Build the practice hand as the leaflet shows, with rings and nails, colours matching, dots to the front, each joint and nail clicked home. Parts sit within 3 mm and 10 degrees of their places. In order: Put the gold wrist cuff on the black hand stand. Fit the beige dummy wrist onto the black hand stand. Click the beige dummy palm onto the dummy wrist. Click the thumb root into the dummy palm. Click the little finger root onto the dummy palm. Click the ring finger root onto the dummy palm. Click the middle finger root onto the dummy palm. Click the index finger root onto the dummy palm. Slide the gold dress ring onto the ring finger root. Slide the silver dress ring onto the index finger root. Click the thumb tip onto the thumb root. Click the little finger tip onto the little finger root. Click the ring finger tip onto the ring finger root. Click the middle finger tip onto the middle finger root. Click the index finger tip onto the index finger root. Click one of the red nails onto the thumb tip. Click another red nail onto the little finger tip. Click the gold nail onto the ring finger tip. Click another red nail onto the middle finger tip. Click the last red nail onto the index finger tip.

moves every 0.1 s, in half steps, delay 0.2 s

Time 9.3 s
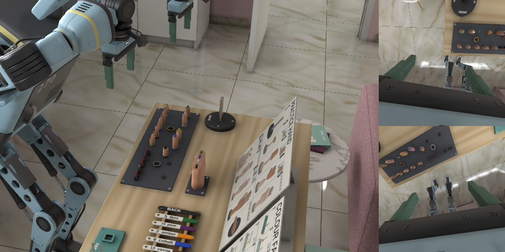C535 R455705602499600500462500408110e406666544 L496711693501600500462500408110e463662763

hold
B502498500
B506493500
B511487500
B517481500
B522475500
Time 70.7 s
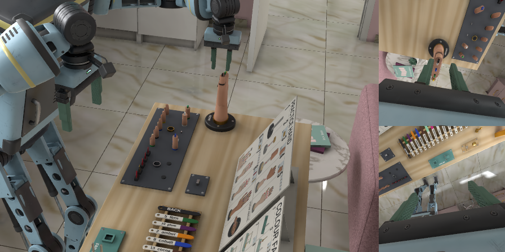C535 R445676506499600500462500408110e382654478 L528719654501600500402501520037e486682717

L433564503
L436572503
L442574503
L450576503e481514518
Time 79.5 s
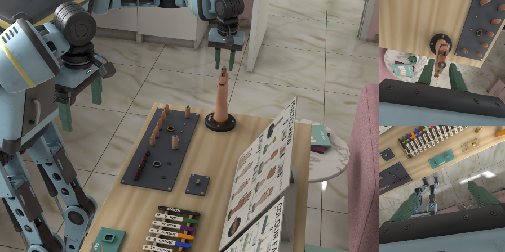C535 R445676506499600500462500408110e382654478 L533721659500600500402500520034e486682717

L453520451500500500503
L450550448e504518490
L450562448
L450568448
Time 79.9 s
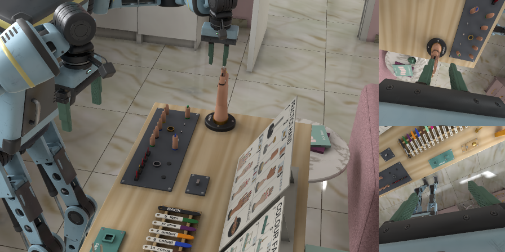C535 R445676506499600500462500408110e382654478 L525720650500600500402500520037e487683715

L450568448
L448568450
L450568448
L450568448
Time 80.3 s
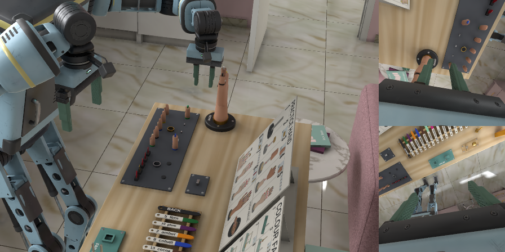C535 R445676506499600500462500408110e382654478 L514734639500600500402500520037e488690710

L450568448
L451566450
L454564453
L464550463e502526468
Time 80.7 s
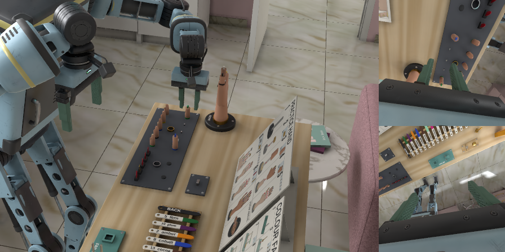C535 R445676506499600500462500408110e382654478 L503749628500600500402500520037e489699702

L474536473
L486518486
hold
hold
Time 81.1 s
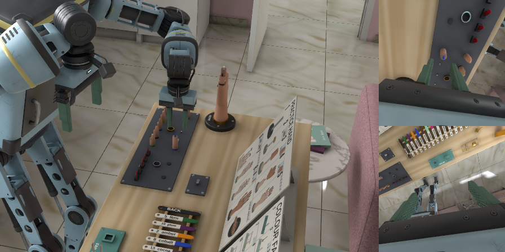C535 R445676506499600500462500408110e382655478 L496759620500600500402500520037e489704697

hold
L500518500
L500536500500498500500
L500544500
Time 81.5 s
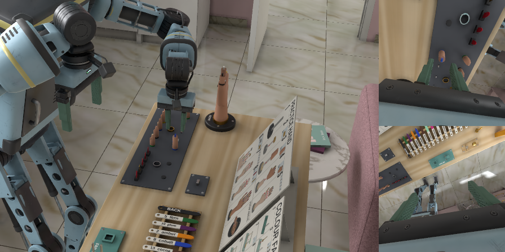C535 R445676506499600500462500408110e382654478 L495761620500600500402500520037e489705697

L500544500
L500536500
L500524500
hold
